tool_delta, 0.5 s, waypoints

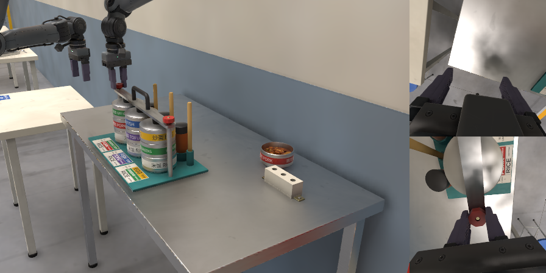R -318 380 1439, 0 100 0, -81 0 -59, 31. L -528 403 1672, 0 100 0, 66 0 -75, 94. Base. Camera 583, 0 38 93, 100 0 0

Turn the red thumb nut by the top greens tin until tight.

R501500499499500605515 L500500500 B500500500
